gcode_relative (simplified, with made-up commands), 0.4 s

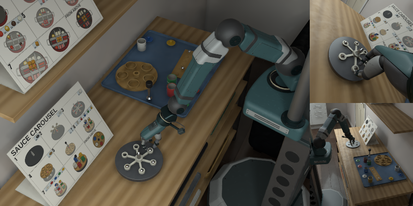R 387 468 48, 0 0 -100, 59 80 0, 10, tips 15 30 124, 15 65 126, 7 45 65. Base. Camera -294 1330 1473, 42 -55 -73, -79 -61 0

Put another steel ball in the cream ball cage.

G91 G1 X24.4 Y-67.0 Z21.1 A0.0 B-0.2 C-6.5 S24.7
M100 (thumb) 0.0 -4.9 -0.1
M100 (index) 0.1 3.6 0.0
M100 (middle) -1.0 -0.5 7.3
